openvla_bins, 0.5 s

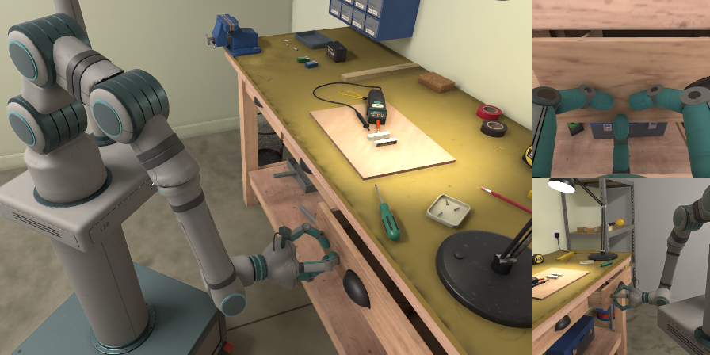R 163 185 978, 94 -12 33, 24 90 -36, 23, tips 0 -22 161, 19 11 161, -19 11 160. Camera 765, 0 -79 -61

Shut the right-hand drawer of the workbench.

182 116 143 128 128 128 38 128 127 128 128 128 128 128 128 128
